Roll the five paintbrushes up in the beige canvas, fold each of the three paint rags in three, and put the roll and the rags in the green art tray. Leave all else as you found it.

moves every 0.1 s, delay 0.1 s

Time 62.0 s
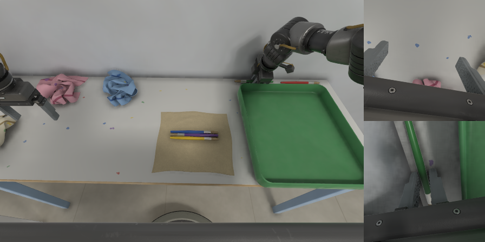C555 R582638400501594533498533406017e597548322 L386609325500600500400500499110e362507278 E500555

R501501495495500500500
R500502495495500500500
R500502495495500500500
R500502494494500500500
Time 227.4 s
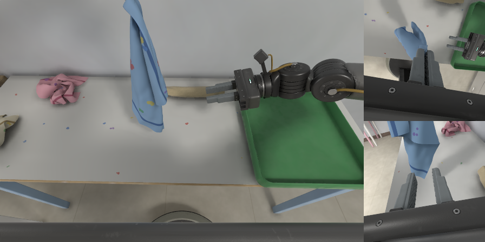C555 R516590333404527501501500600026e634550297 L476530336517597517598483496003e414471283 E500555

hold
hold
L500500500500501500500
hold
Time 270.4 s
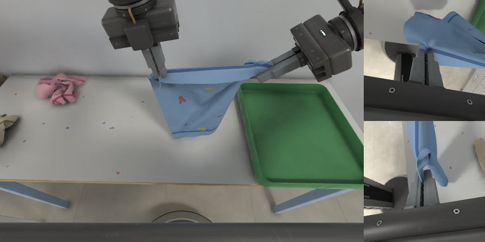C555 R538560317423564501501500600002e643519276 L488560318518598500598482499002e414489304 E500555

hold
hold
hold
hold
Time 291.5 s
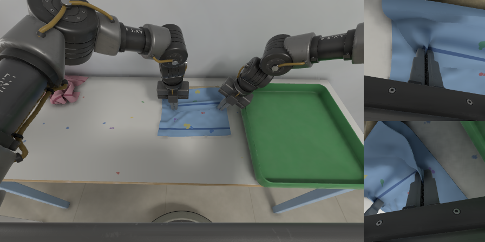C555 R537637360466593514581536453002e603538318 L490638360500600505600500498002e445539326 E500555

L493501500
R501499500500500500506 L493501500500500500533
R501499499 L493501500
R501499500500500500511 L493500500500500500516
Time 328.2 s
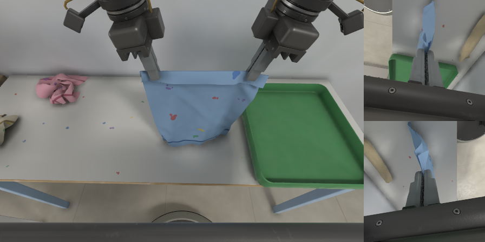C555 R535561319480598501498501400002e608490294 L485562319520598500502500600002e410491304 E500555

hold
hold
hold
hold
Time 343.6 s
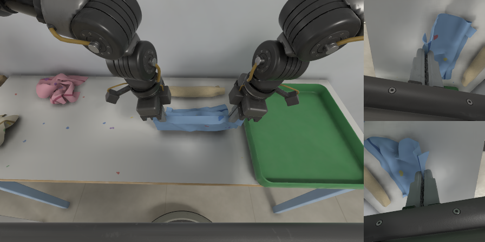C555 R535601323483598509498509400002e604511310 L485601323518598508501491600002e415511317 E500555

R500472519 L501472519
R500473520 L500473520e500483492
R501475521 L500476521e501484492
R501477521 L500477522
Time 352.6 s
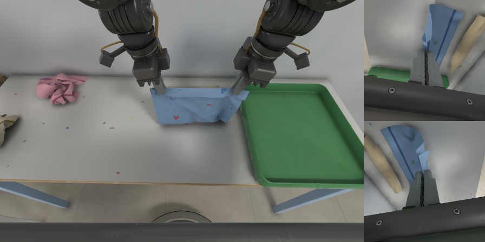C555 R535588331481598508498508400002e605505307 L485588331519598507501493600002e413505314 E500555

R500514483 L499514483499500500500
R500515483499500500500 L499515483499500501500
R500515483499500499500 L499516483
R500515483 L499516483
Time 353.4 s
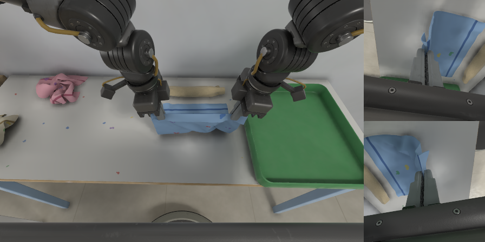C555 R535599318482598506498506400002e606511310 L485600318518598506501494600002e415511317 E500555

R500515485499500499500e495506506 L500515485
R500515486499500500500e496506505 L499515486498500500500
R500515487498500500500 L499514487498500500500
R500515487498500500500 L499514487498500500500
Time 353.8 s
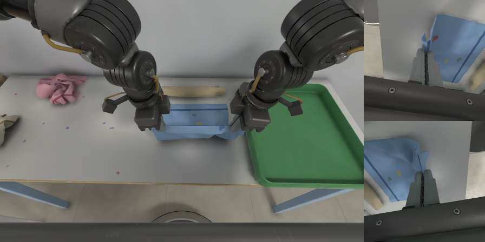C555 R535606312483598505498504400002e604514312 L485606313517598504501496600002e417515319 E500555

R500515487498500500500 L500515487498500500500
R500515487498500500500 L500515487498500500500e505509504
R500514487498500500500 L499515487498500500500e504510504
R500514488498500500500 L499514488498500500500e505509503
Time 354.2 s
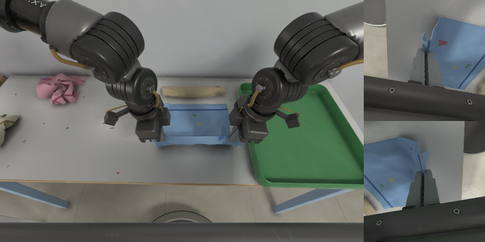C555 R535612307483599502498502400002e602519314 L484612308517599501501498600002e418519321 E500555

R500509492 L500509492
hold
R500500499 L500500499
hold
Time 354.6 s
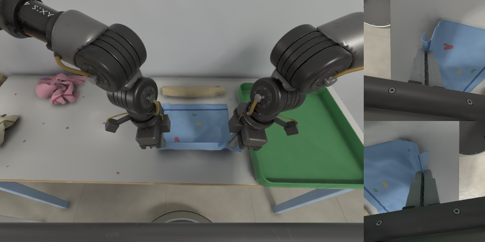C555 R535614305483599501498501400002e601520315 L484614306517599500501500600002e419521322 E500555

hold
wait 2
R500506498498500500500 L500506498498500500500
R500512495496500500500 L500512496497500500500
R501517494495500500500 L500517494496500500500
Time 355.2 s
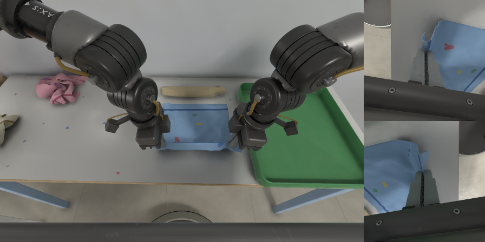C555 R535614305483599500498500400002e601521316 L485615305517599499501500600002e419521322 E500555

R501517495496500500500 L500517494496500500500
R501517494496500500500 L500517494495500500500
R500516494496500500500 L500516495495500501500
R500513499494500500500 L500513500494500501500
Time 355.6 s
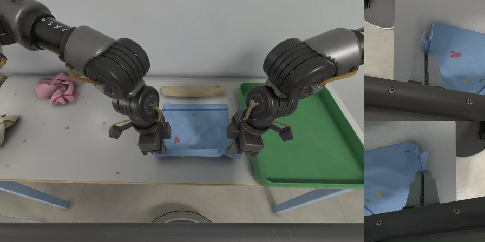C555 R535621303483598494498494400002e602528317 L485621303517598494501506600002e419528324 E500555

R500510505492500499500 L500510504493500501500
R501507509491500499500 L500507508491500501500
R500507509491499499500 L500507509491500501500
R500505512491499499500 L500505512490500502500
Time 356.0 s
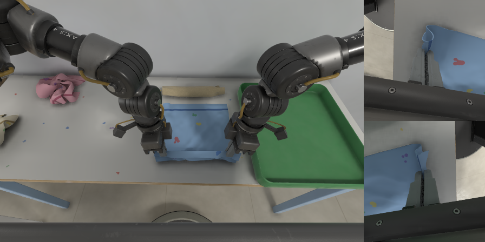C555 R535626304484597483498483402002e602533318 L485626304515597483501517598002e418534324 E500555

R500503514490500498500e493500504 L500503514490501502500
R501501516490500498500 L500501516490501503500
R500501515490499498500 L500501516491501503500
R500502514491499498500 L500502514492500502500
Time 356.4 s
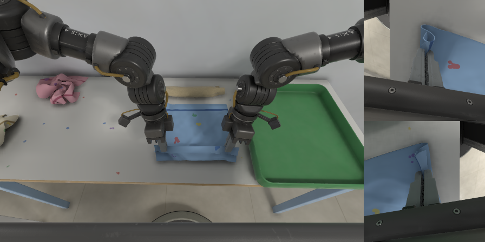C555 R535628310486595471498470405002e599534320 L485628310512594470501530595002e420536325 E500555

R500504512493499498500 L500504512493501502500
R500505511494500498500 L500505511494501502500
R500505510494499498500 L501505510494501502500
R501505511494499499500 L501505510494500502500
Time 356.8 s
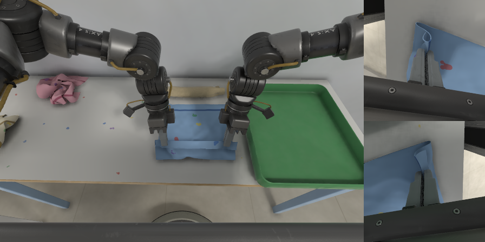C555 R535629314489591461498461408002e594536322 L485629315510591461502539592002e425538326 E500555

R500506510495499499500 L500506510494500502500
R500507510495500499500 L500507510495501501500
R500509509495500499500 L500508509496501501500
R500510509496500499500 L500510509496501501500
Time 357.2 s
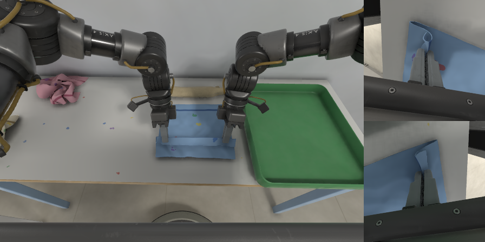C555 R535631318491588454498454411002e589538324 L485632319508588454502546589002e430540326 E500555

R500510508496499499500 L500510509496500501500
R500510509496499499500 L500511509496500501500
R500509508496500499500 L500510508496500501500
R500506506 L500507505
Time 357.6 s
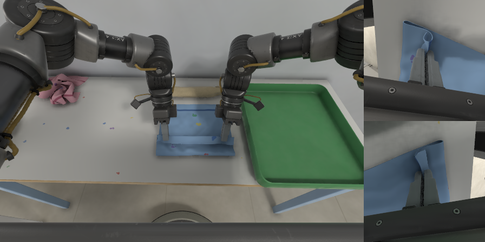C555 R535635321492586450499449414002e585541325 L485635322506586449501551586002e434543327 E500555

R500502502499500500500
hold
hold
R500500500
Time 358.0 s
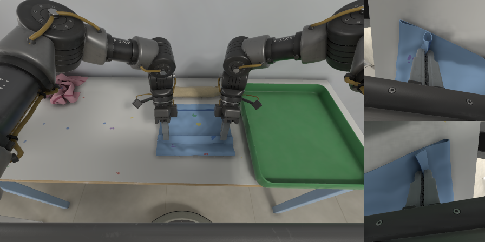C555 R535637323492585448498447415002e582542326 L485637323506585447501553585002e437544327 E500555

hold
R500500502 L500499503
R500500506500499499500 L500498509499501501500
R500500508500499498510 L500498511500501502510
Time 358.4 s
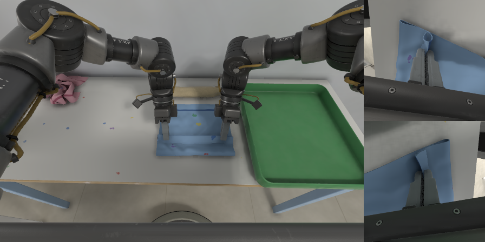C555 R535637323492585448498447415002e582542325 L485637323506585447501553585002e437544327 E500555

R500500507501499498505 L501499508502501502505
R501500503502499498508 L500500503503501502508
R500499501503499498500 L500499502503501502500
R500499501503499498510 L500499501502501502509
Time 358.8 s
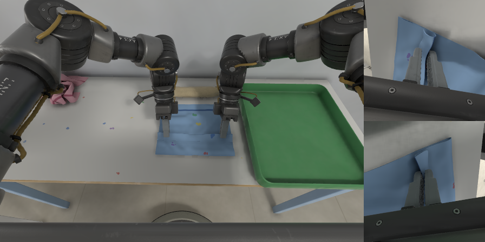C555 R536637325495586449498449414005e579541326 L485637327503586449501551586010e441543326 E500555

R500500502503499498500 L500500502502501502500
R500500502502499498515 L500501502503501502505
R500500502502499498500 L500500502503501501500
R500500501502499499500 L500499501502501501500
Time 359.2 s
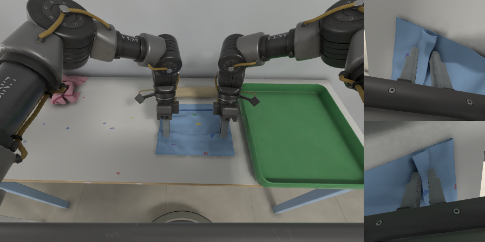C555 R536637326498587452498452413019e578540326 L485637327500587451501549587020e442542326 E500555

R500500500
L500500500
hold
hold
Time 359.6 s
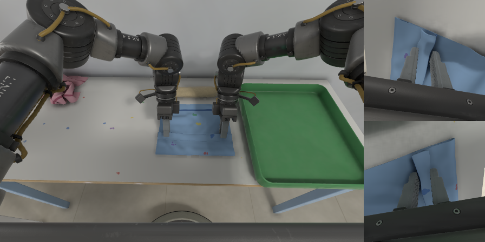C555 R536637326499588453499453412020e578540326 L485636328499588453501547588020e443542326 E500555

R500493505508500499500 L500494503508500500500
R500488508516500499500 L500488505516500500500e482480499
R500489502520500499500e520479493 L500488499520500499500e476477499
R500495491520500500500 L499495490520500499500
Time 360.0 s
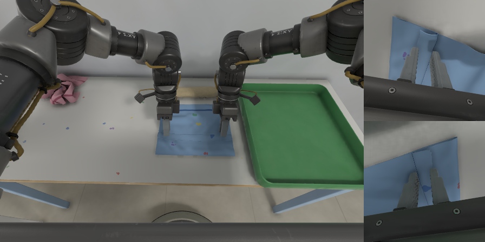C555 R536634328500594465498465406020e583535324 L485634329499594465501535594020e437536326 E500555

R500499485519500500500 L500500485519500499500
R499502485519500500500 L500502486519500500500
R499506487517500500500 L500505486517500500500
R500509488514500500500 L499508488514500500500
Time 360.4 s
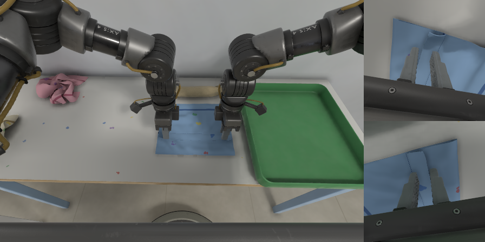C555 R535633323500600491498491400020e587532323 L485633324499600490501510600020e433533325 E500555

R500508492508500500500 L499509492508500499500
R500506497 L500507497
R500505500 L500505500500500500500
R500505500 L500504500
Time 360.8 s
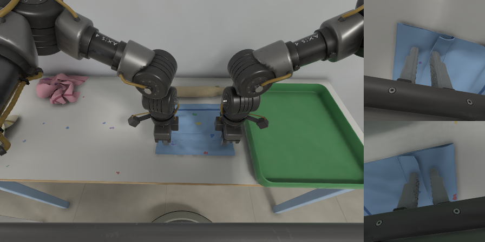C555 R535636321500600501498501400020e587534324 L485636321500600500501500600020e433534326 E500555

R500504499 L500504500
R500504499 L500504500
hold
hold
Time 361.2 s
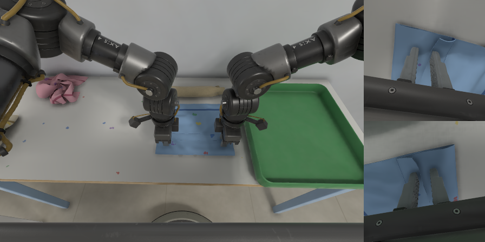C555 R535638321500600500498500400020e587535324 L485638321500600500501500600020e434535326 E500555

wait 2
L500500499
hold
R500501501 L500501500
L500501500
R500501500 L500502500
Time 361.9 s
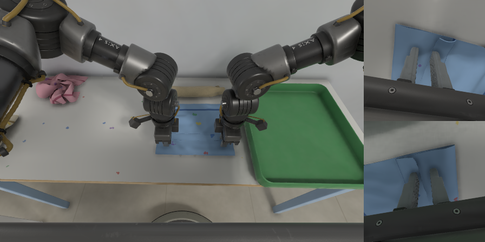C555 R536638321500600500498500400020e587536324 L485638321500600500501500600020e434536326 E500555

R500501499
R500501500500500500507 L500501501500500500507
R500501502 L500500502
R500501504500500500512 L500500504500500500514
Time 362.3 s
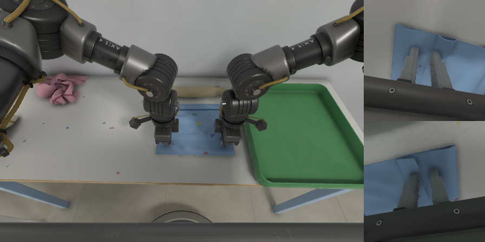C555 R536639321500600500498500400026e587536324 L485638321500600500501500600020e434536326 E500555

R500501505 L500500505
R500501505500500500507 L500500505500500500507
R500501505 L500500505
R500500505500500500507 L500500504500500500507
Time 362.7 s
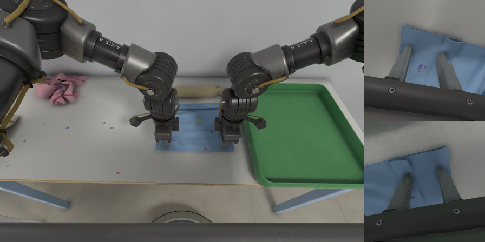C555 R536639323500600500498500400041e587536324 L485638323500600500501500600041e434536326 E500555

R500501504 L500500504
R500501504500500500507 L500500505500500500508
R500501504 L500500505
R500500505500500500508 L500500505500500500507
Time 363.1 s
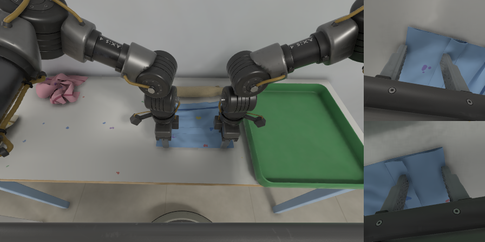C555 R536639324500600501498501400055e587536324 L485638325500600500502500600056e434536326 E500555

R500501505 L500501505
R500501505500500500507 L500500505500500500507
R500501504 L500500504
R500500505500500500507 L500500504500500500507
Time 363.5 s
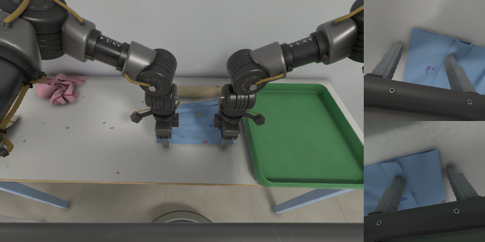C555 R536639326500600501498501400070e587536324 L485638327500600500502500600070e434536326 E500555

R500501505 L500501505
R500501505499500500507 L501500505500500500507
R500501504 L501500505
R500500503 L500499504
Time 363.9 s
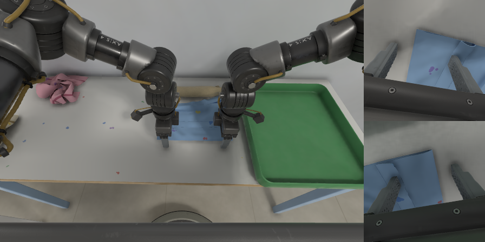C555 R536639328500600501498501400083e587536324 L485639328500600500501500600084e434536326 E500555

R500501502500500500500 L500499502
L500498501
hold
hold
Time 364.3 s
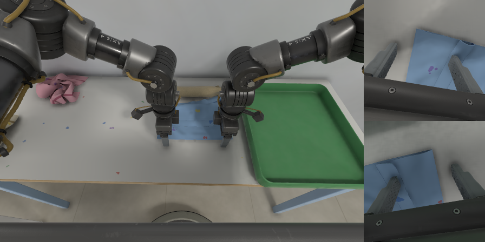C555 R536639329500600501498501400084e587536324 L485638329500600500502500600084e434536326 E500555

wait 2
L500501500
R500501499 L500502499
R500501495 L500502495
R500501490 L500501490
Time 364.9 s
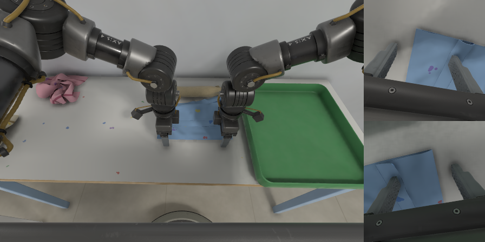C555 R536639329500600501498501400084e587536324 L485638329500600500501500600084e434536326 E500555

R500501487 L499500487
R500500486 L499500486
R500500486 L499500487
R500501486 L500500488
